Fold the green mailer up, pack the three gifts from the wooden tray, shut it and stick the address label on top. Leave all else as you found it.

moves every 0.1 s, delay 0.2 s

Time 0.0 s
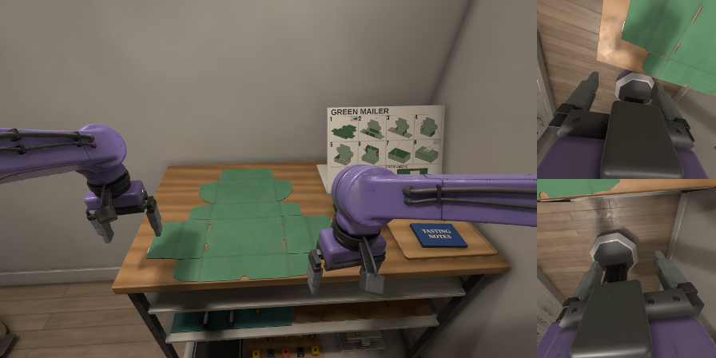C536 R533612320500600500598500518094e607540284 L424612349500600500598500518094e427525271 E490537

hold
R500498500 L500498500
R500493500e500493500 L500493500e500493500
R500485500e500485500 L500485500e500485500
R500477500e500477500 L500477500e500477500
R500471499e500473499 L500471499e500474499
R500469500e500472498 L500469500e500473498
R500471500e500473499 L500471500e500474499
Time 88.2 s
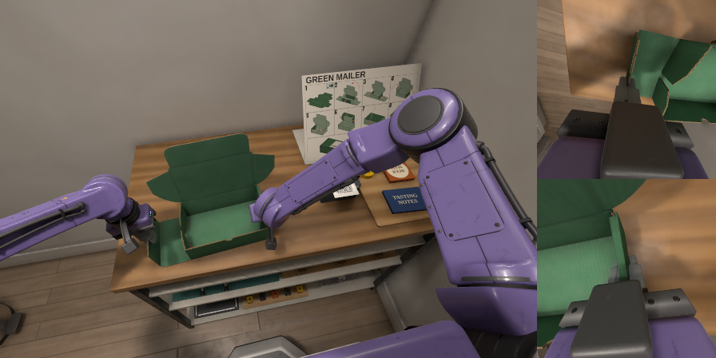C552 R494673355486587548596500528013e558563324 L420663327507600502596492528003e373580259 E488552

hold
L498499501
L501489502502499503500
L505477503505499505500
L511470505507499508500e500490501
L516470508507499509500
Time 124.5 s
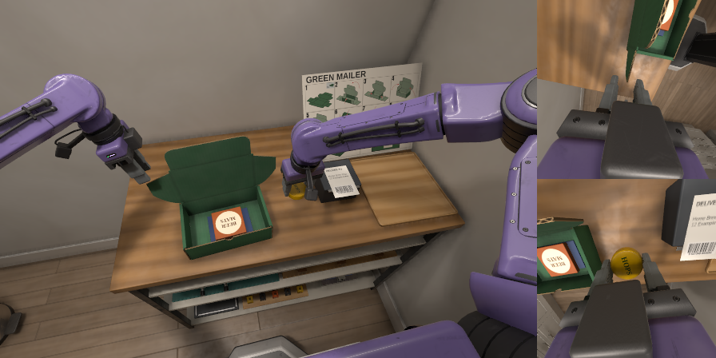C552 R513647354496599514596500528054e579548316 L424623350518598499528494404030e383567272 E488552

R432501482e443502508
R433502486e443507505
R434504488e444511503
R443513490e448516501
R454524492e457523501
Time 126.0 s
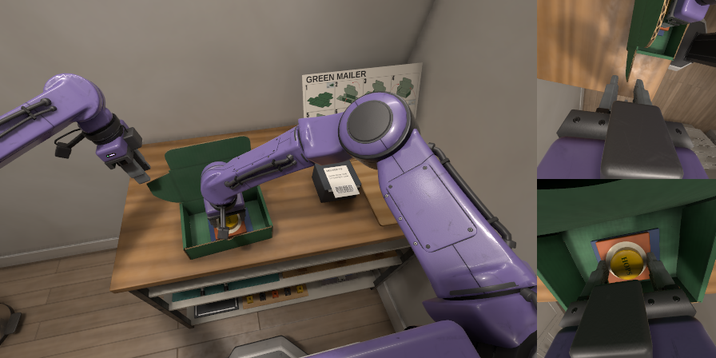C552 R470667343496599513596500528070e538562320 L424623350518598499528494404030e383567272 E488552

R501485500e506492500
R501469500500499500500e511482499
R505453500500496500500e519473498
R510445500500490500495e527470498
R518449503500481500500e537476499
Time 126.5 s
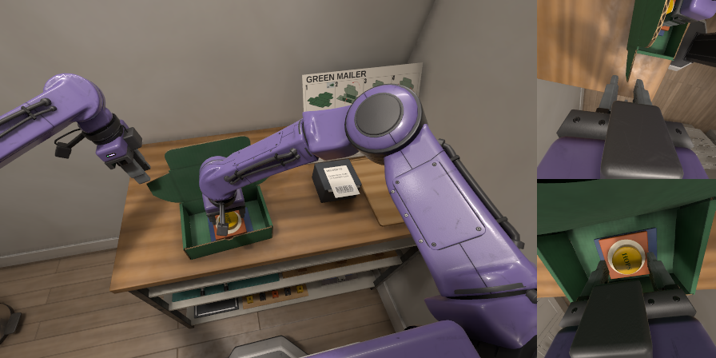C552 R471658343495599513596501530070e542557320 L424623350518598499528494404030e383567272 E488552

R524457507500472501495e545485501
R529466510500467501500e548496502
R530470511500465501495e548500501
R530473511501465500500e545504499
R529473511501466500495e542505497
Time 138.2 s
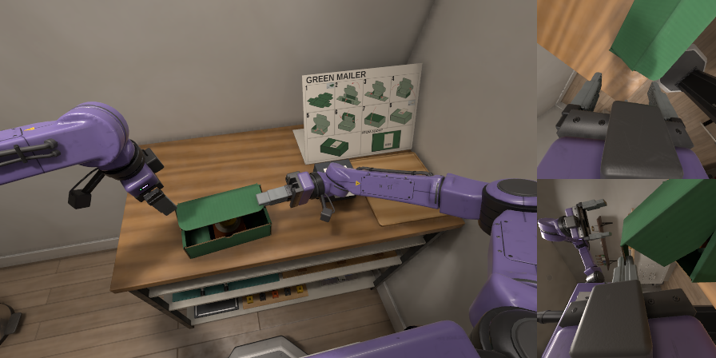C552 R492633337405500469491596527002e602594307 L446617333504599515556510418088e386545267 E488552

R499516505535501511500 L551522513492518504500e547510543
R498514505533501510500 L536530509495512503495e534516531
R498510503523501507500 L521536505
L512537503500502500495
L507538501
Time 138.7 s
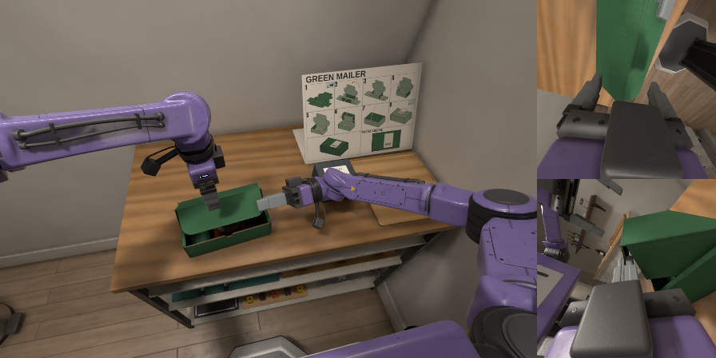C552 R492639338405500469477568570002e599600306 L467626338499600501531501405083e405549286 E488552

L505535500
R500500501 L503524500
hold
L500502500
hold
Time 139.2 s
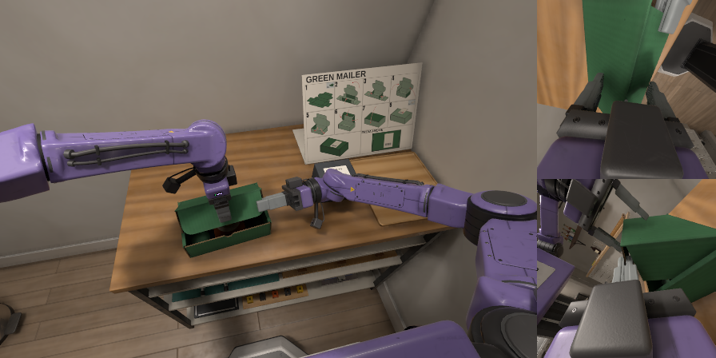C552 R492640338405500469477566571002e600600306 L470640339500600502531502405078e408555289 E488552

hold
hold
L498502501499500500495e498506501
R500500500501500500510 L496504501498501500500
R500500500501500500508
L498503500
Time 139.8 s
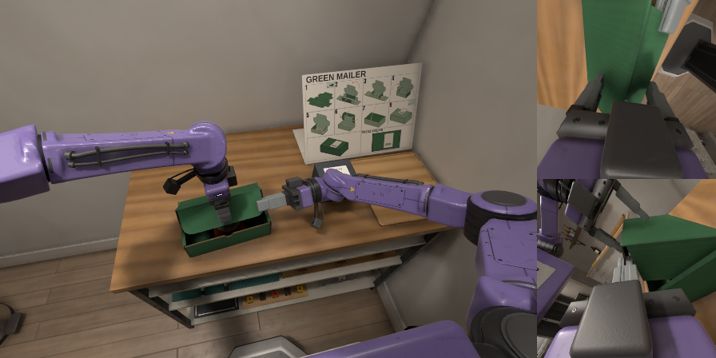C552 R492640338405500469477566571002e600600306 L470640339500600501531501405073e408556289 E488552

hold
R502500501
R515498507500500499500
R528498516501500497500 L499501500
R523503532503501488500
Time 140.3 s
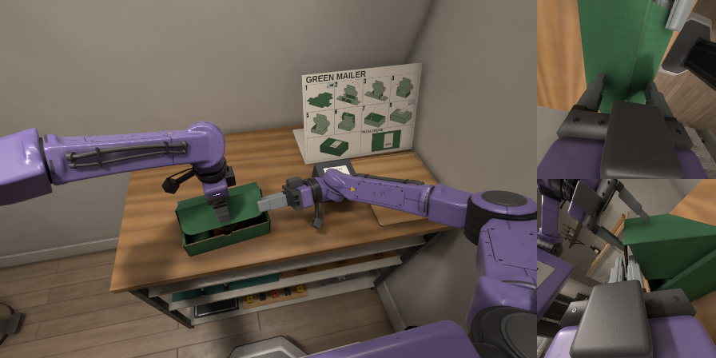C552 R493640339405500469477566572010e600599306 L469641339500600500530500405073e408557289 E488552

R507510546506502478490
R492516556507502471500 L499501501500500500500
R487519558508502469500e463479529 L499502501
R480521555508503468500 L500504499502500501500
R471523548508503469500 L501506496504500501500
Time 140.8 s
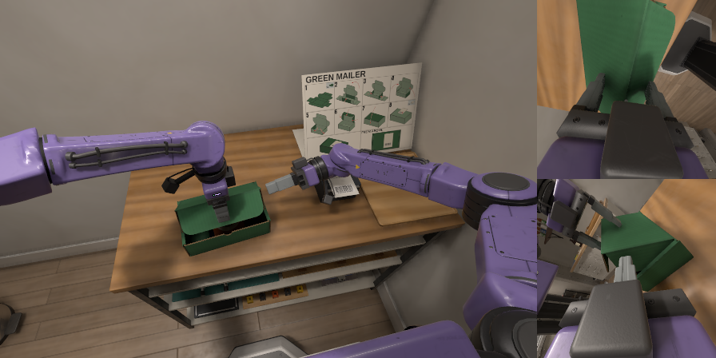C552 R497644358409532472498563577000e593591313 L469640339500600499530499405073e408557289 E488552

R458524534507503472500 L501508495506500502500
R447526520506502477500 L501508495506500502500
R441527508506502481500 L501509495507500502500
R442526501505502484500 L501508496507500502500
R450523491 L500506497505500502500
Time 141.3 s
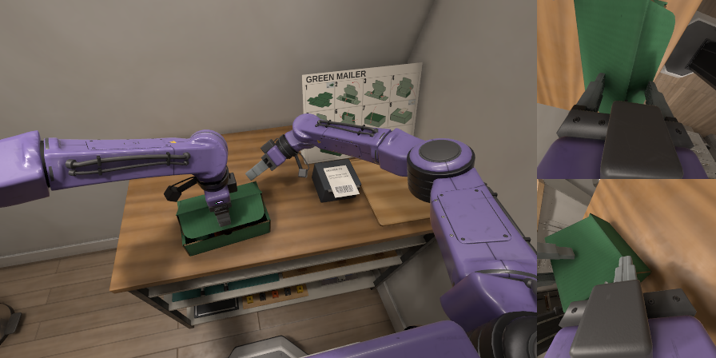C552 R479655373429567480524551583000e566585323 L470643337498600507530507405073e408555289 E488552

R460518483502501495500 L500504499504500502490
R477513482 L499505502510500504500
R490505486 L499508504518500506490e506491500
L498509506524500508500e511490502
R501502495e504501500 L498509507525500508500
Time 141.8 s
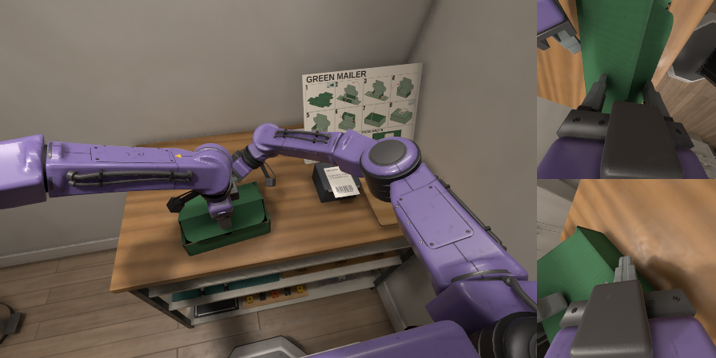C552 R464662368435574483530545584000e553585323 L470646337493597521530523407055e409553289 E488552

Re502502500 L499510505521501507500
L500510502516500505500
L501510499511500503500
L501509497508500502500
L501507498
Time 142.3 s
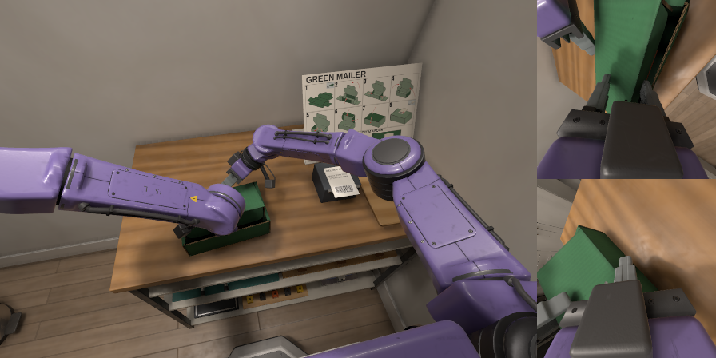C552 R464662367435574483530545584000e554585324 L469650338484586548526551418055e415551291 E488552

hold
hold
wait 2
Re497494500
Re491487501
Re486482501
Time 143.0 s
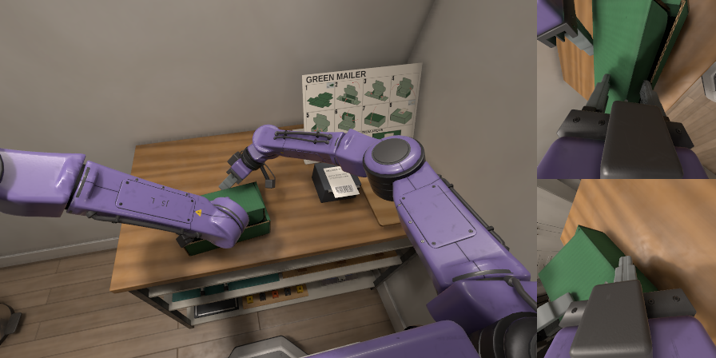C552 R464662367435574483530545584000e554585324 L470652337484584552526554420055e416552291 E488552

Re485482500
Re481481499
Re481482498
Re479484497 Le500499500
Re479487496
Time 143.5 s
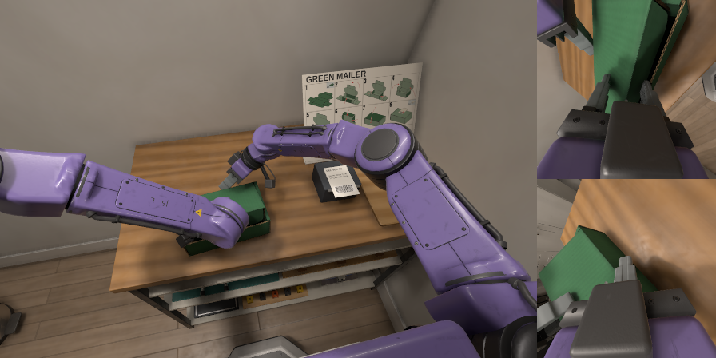C552 R464661367435574483530545584000e547576323 L470652337484584552526554420055e416552291 E488552

Re478488495
Re476488493
Re475491493
Re478492492
hold
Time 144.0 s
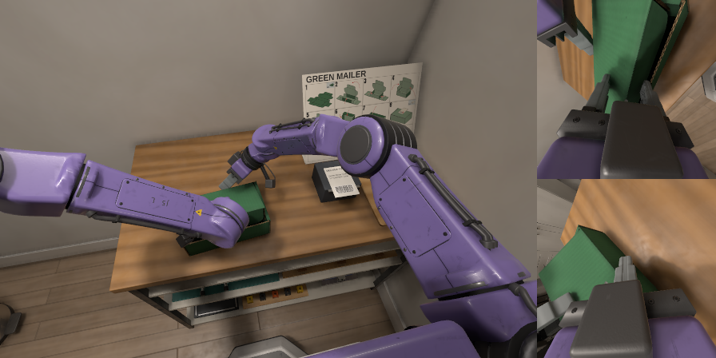C552 R464661367435574483530545584000e537570321 L470652337484584552526554420055e417551291 E488552

hold
hold
hold
R510489504 L499498499491500498507
R522476511499500500500 L500496498481500495514e484502495
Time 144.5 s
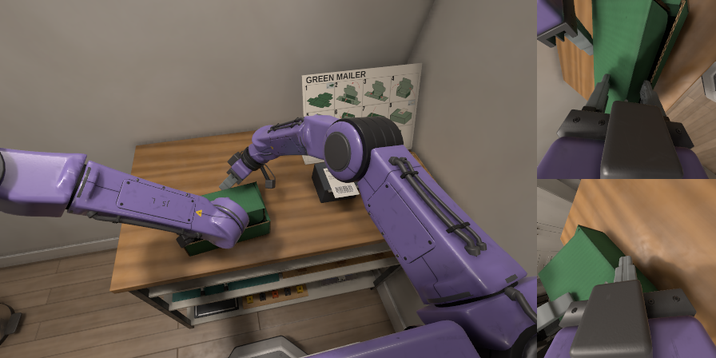C552 R464662367435574483530545584000e534569320 L470652337484584552526554420055e417552291 E488552

R536463515497503502500 L500494497473499492500e479505494
R545464511494507505510 L502495494473500491500e482510496
R555468503490513509507 L503501491481500493500e489509498
R563472497487517513509e560471500 L505509488e497508501
R568475492485519515500 L505516487e502507503
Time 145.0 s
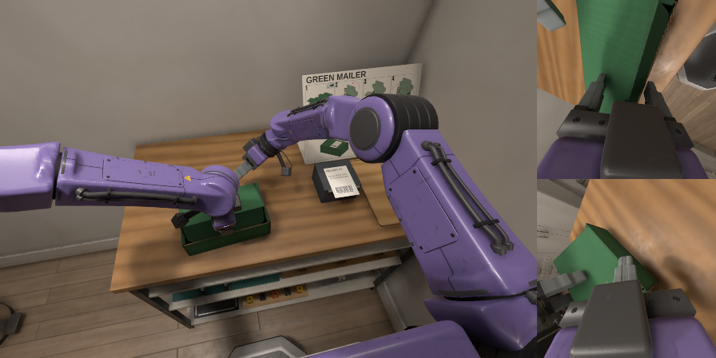C552 R480649372430570485534552579004e547558321 L470650335493597522529523407070e410553289 E488552

R569476491485519515503 L505519487e503508504
R569481489484519515500 L503519489
R569486487484519515504 L502518491
R570492484485519515500 L501516494
R570497482485519514504e561505477 L501513496
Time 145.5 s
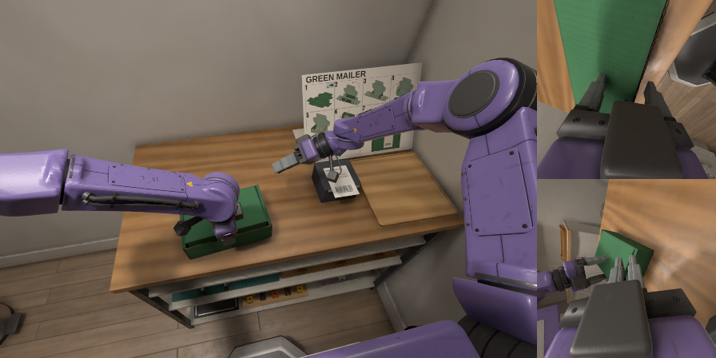C552 R510639368413550495540575552015e577549317 L471657330493598520530521407070e411556291 E488552

R570501480485518514500e556508474
R569503479485518514504e552512472 L500501499
R570504480486518514500e550515469 L499488500
R570504480486518514505e546515466 L496474502498500500486
R570505481486518514500e542518465 L485464511497500499500
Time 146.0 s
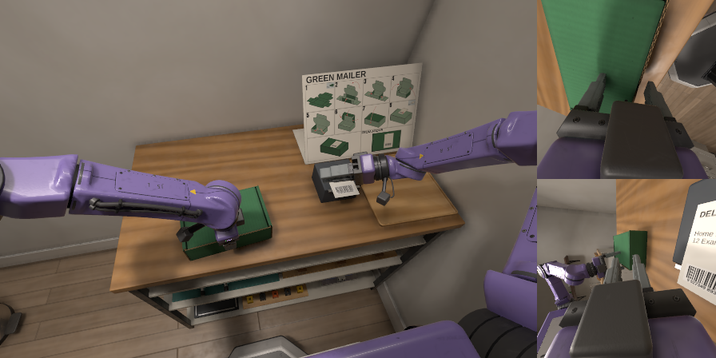C552 R542638359406531513533592522023e603553305 L471659329493598520530521407069e412557291 E488552

R566508482486518514500e536520467 L472466518494500498474
R551518491486518514500 L461471526492500497500
R534530501486518513500 L457474529491500497486e474504486
R518538510487517512500 L456476530491500497500e479506489
R509538513489514510500 L459478529492500498500e485506492
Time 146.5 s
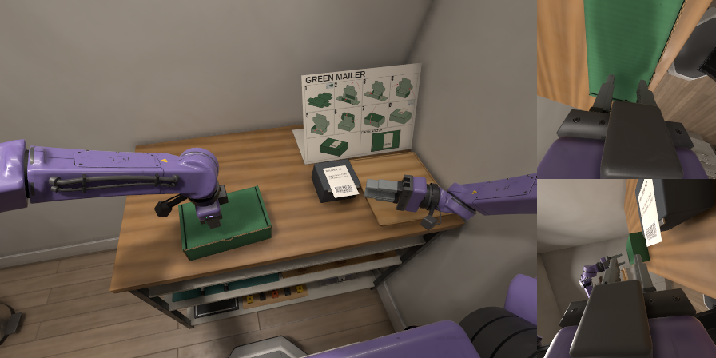C552 R568644354407515535514599494028e618564293 L459644338496599511530512405028e402554285 E488552

R504526510494509506500 L471484519494500499500
R501513504497505503500 L486493509
R500503501
hold
hold
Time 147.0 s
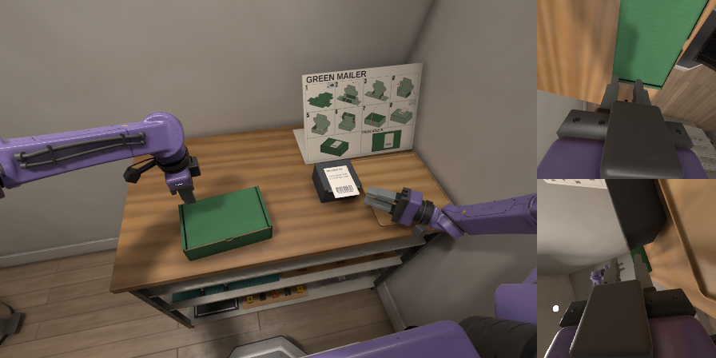C552 R570655357412510546503598483028e618574294 L448638345499600503530503405028e398555283 E488552

hold
hold
R492501505
R484502509
R478503512500499499500
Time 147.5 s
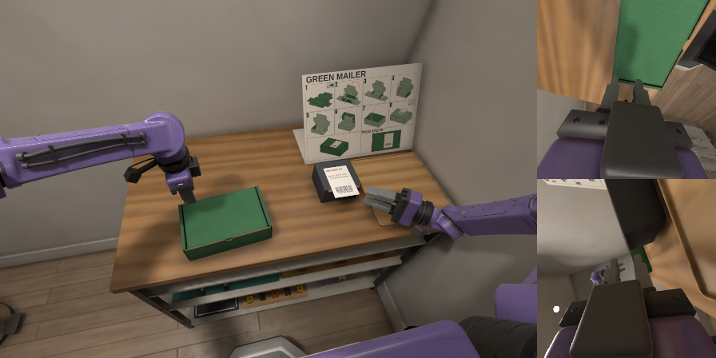C552 R570655357412511546503598483028e617574294 L448638345498600503530503405028e398555283 E488552

R478503512
R484502509
R491501505500500500493
hold
R499499500500500500493
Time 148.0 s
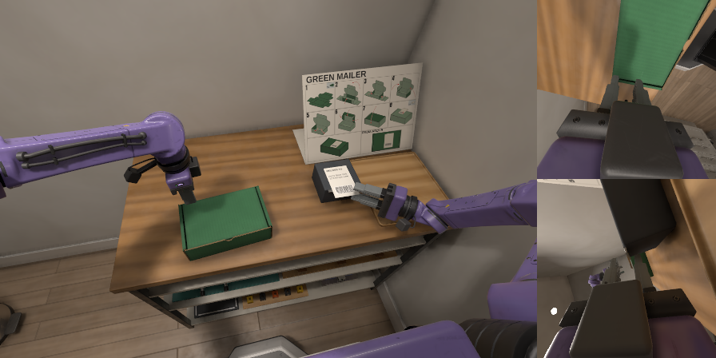C552 R562656362411511545504598483021e614575299 L448638345498600503530503405028e398555283 E488552

hold
R499500500500500500495
hold
R500500501501500500497
hold
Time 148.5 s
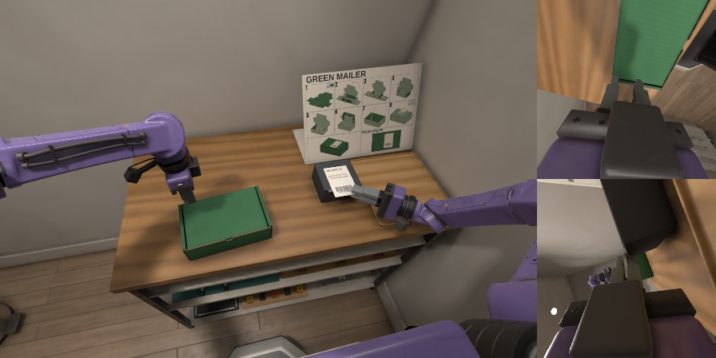C552 R561656362411511545504598483009e613575299 L448638345498600503530504405028e398555283 E488552

R500500501500500500497
hold
R500498501499501500500 L500500500
R500493500494501499500
R500486498488501498500
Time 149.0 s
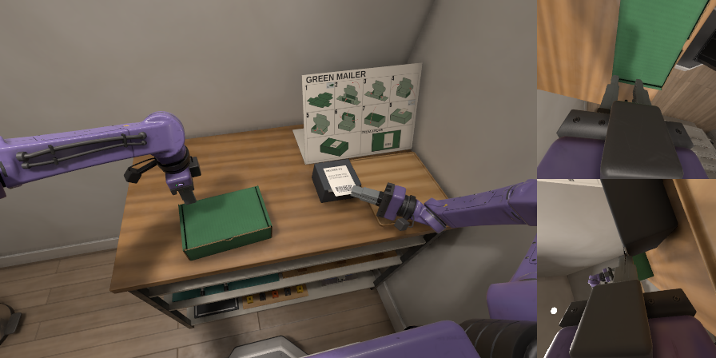C552 R561656362411511545504598483000e613575299 L448638345498600503530504405028e398555283 E488552

R500474494487500497500e507464487
R500465490490500498500e507459483
R495457486495500499500e504458483
R485458484497499500500
R464469482498498500500
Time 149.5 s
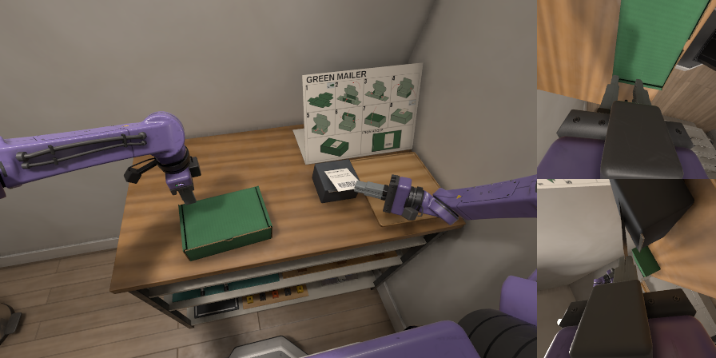C552 R561644359412521543507595468000e616560294 L448638345498600503530503405028e398555283 E488552

R446483481499497500500
R433494480501496500500e494498507
R431498480501496501500e493506512
R430500479501496501500e492510516
R430500479501497500500e489513519
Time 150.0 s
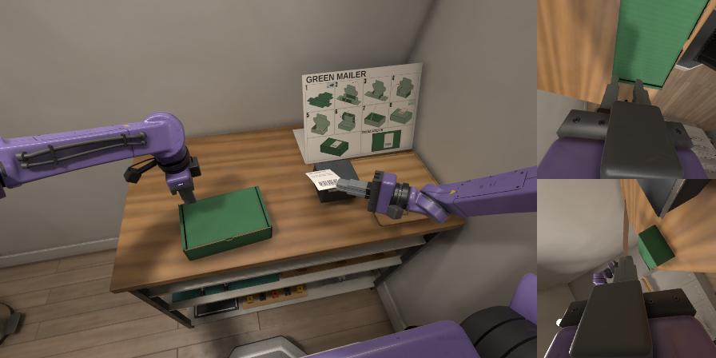C552 R539636351411521540508594468000e614553293 L448638345498600503530503405028e398555283 E488552

R429500479501497500500e487515522
R430500479501496500500e481516526
R430500480501496500500e474516530
R432501481e468515532
R434504484500498500500e462515533
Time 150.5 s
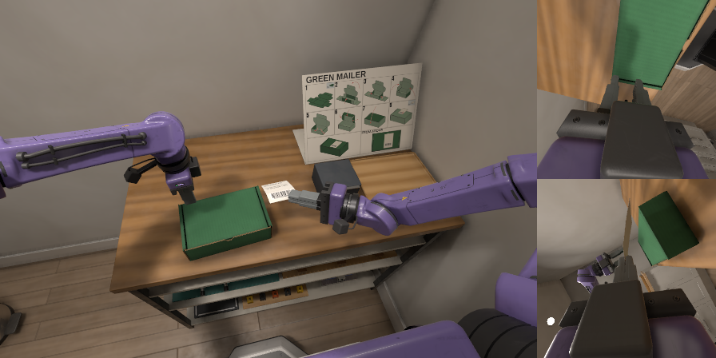C552 R507636342408520535509595470000e607560304 L448638345498600503530504405028e398555283 E488552

R438506486499498500500e456514532
R441509489498499500500e455515529
R446510491497500499500
R463508495
hold
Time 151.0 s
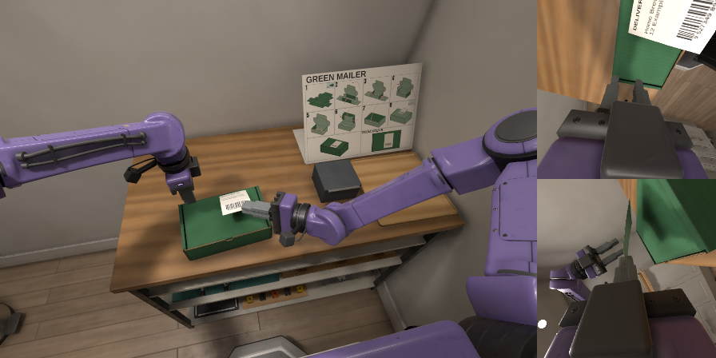C552 R479639336408521532510594468000e588566317 L448638345498600503530504405028e398555283 E488552

hold
hold
hold
R499500500
R499505499498500500500 L505504501
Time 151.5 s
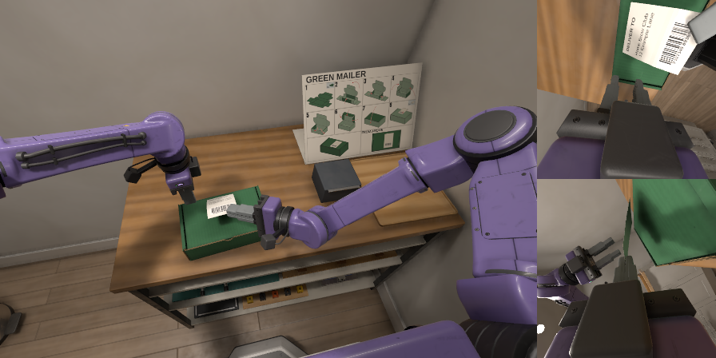C552 R475640335408522532511594467000e584567319 L448638345498600503530504405028e398555283 E488552

R500515498495500500500 L516511501
R502524497492500498500 L527517502
R503527497488500497500 L532520502500501499500
R502525496485500496500 L531521503
R501522497485500495500 L528523502e519516514
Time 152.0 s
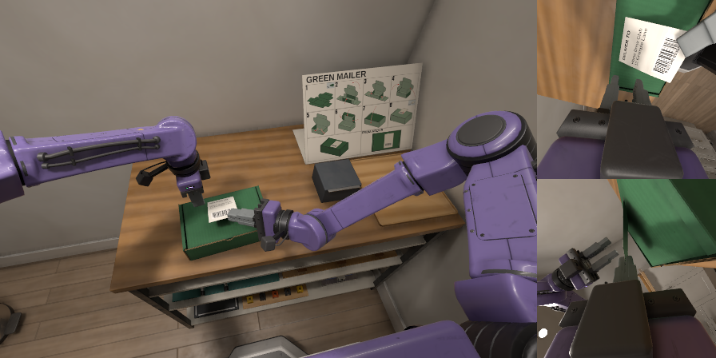C552 R475647334408526530512590459000e582571320 L456643346498600503530503405028e403557287 E488552

R500517498488500496500 L523524503
R500509500493500497500 L519527503499500499500
L512526503498500499500
R500500500 L507523502
L502515501501500500500
